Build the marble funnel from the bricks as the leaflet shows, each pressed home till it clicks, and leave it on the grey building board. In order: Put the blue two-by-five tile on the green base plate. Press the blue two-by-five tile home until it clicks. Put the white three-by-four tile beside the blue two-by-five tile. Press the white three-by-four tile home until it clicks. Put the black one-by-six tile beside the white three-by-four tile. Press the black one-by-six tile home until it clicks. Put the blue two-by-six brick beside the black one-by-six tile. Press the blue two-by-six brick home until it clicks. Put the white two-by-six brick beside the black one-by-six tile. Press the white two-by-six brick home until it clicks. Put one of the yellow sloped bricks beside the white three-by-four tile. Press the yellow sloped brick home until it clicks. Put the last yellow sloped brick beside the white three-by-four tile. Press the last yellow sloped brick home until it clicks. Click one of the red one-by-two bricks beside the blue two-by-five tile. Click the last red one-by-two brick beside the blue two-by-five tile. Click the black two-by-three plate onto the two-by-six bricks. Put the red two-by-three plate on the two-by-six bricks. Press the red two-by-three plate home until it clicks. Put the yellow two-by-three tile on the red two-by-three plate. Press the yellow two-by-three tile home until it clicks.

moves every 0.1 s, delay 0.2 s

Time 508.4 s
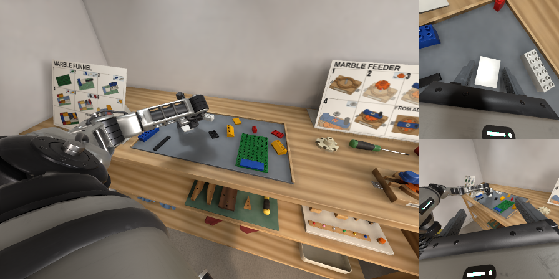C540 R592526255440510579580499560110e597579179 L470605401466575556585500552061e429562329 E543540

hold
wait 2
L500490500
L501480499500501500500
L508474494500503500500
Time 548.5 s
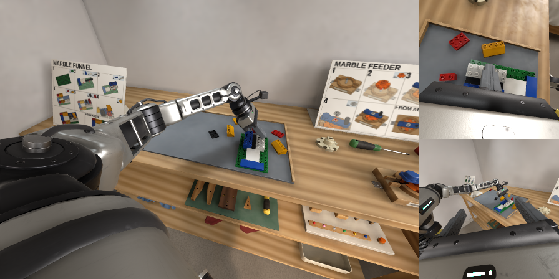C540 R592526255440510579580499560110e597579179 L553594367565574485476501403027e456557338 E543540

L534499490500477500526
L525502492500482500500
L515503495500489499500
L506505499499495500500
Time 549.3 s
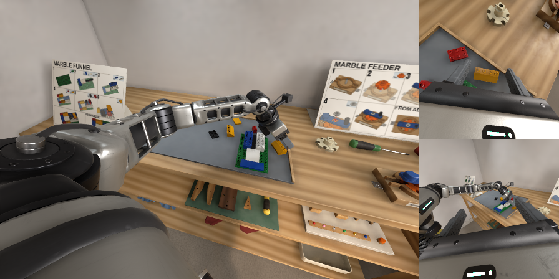C540 R592526255440510579580499560110e597579179 L570596362566575511516500401078e464558337 E543540

hold
L499507500
L499513499
L499516499
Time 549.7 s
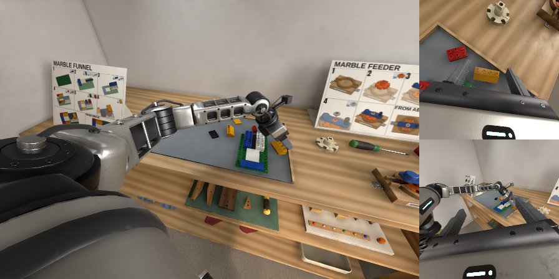C540 R592526255440510579580499560110e597579179 L570596362566574511516500401078e464559337 E543540

L500513500
L500508500
hold
hold
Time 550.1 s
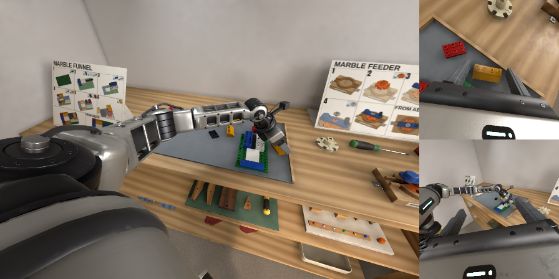C540 R592526255440510579580499560110e597579179 L570602362566575511516500401078e464561336 E543540

L500500500500500500475
hold
hold
hold
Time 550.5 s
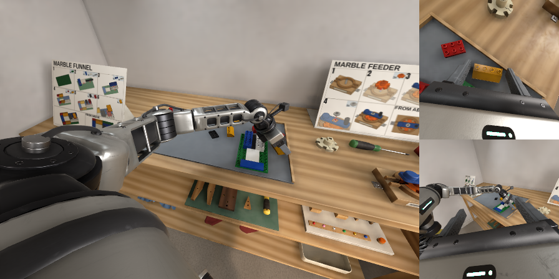C540 R592526255440510579580499560110e597579179 L570602362566575511516500401063e464561336 E543540

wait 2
L500491500
L500482500
L498473499500501500500
L493470495500504500500
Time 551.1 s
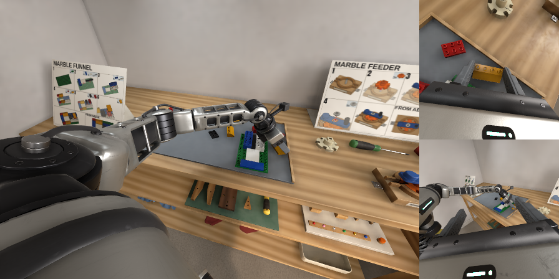C540 R592526255440510579580499560110e597579179 L570600362566574511516500401063e464559336 E543540

L481479485500513500500
L470491475500521500500
L465499472499524500500
L467501474499522500500
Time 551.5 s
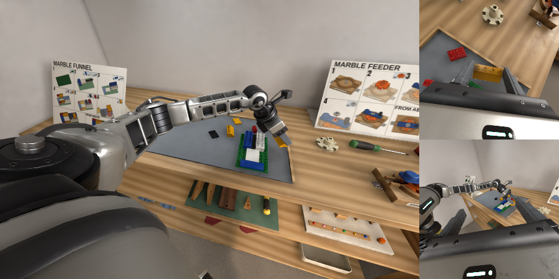C540 R592526255440510579580499560110e597579179 L564590358567574503503501400063e456556338 E543540

L477504481500516500500
L487508488500510500500
L494509495
L498508499
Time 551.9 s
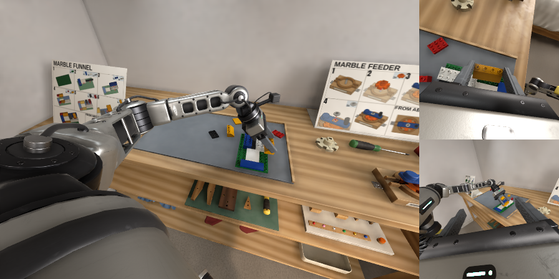C540 R592526255440510579580499560110e597579179 L552591348565574485476501403063e447556337 E543540

L500505500
hold
hold
hold
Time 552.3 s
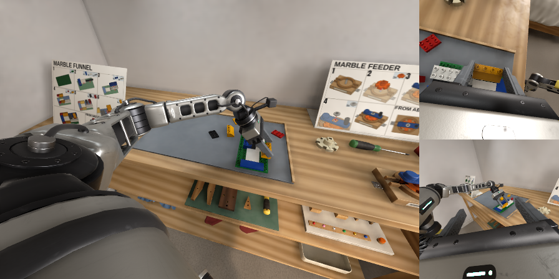C540 R592526255440510579580499560110e597579179 L551593347565574483474500403063e447557336 E543540

hold
L500503499
L500506498
L500509498
L500511500500500501500
L500509502
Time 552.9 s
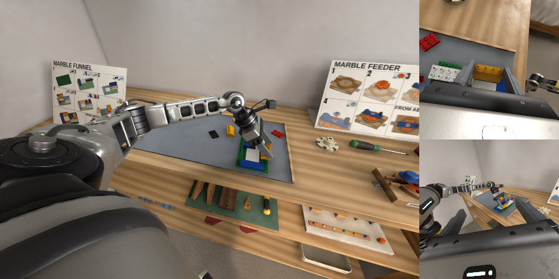C540 R592526255440510579580499560110e597579179 L551596347565574483474500403063e447558336 E543540

L501506502
L501505501
L500505501
L500504501
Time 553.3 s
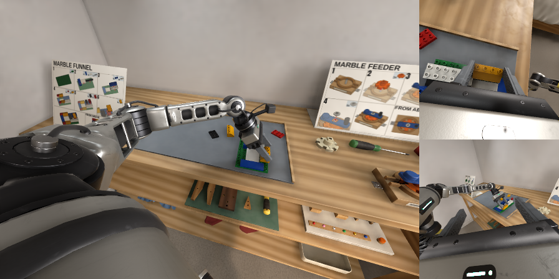C540 R592526255440510579580499560110e597579179 L552599347564575483474500403063e447559336 E543540

L500504501
L499503501
L498502501500500500510
L497502501500500500506
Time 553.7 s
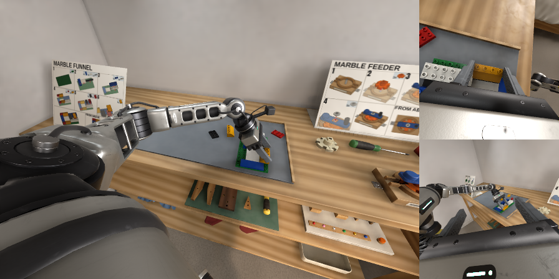C540 R592526255440510579580499560110e597579179 L552600347564575483474500403063e448559336 E543540

hold
hold
L500499499
L500493500
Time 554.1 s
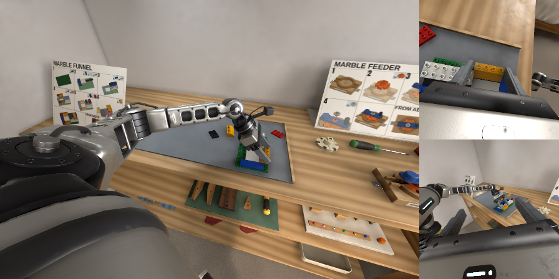C540 R592526255440510579580499560110e597579179 L551600348564575483474500403069e447559336 E543540

L500487500
L501488499
L502493498
hold
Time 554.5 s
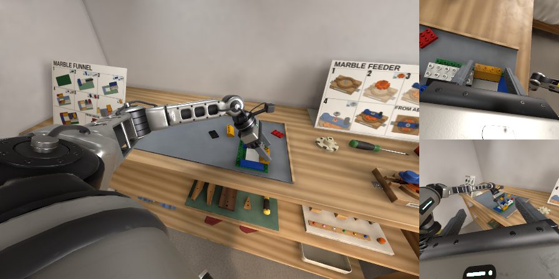C540 R592526255440510579580499560110e597579179 L551597347564575483474500403069e447558336 E543540

hold
L500500500500500500460
L500500500500500500460
L500500500500500500460
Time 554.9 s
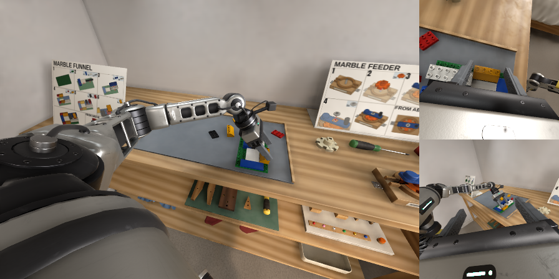C540 R592526255440510579580499560110e597579179 L551596347564575483474500403065e447558336 E543540

L500500500500500500467
hold
hold
hold
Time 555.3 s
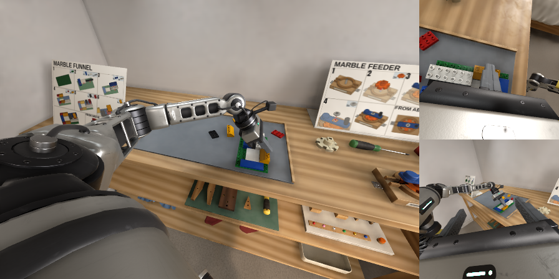C540 R592526255440510579580499560110e597579179 L551596347564575483474500403000e447558336 E543540

L500502500
L500505500
L500506500
L500505500
L499508500500500501500
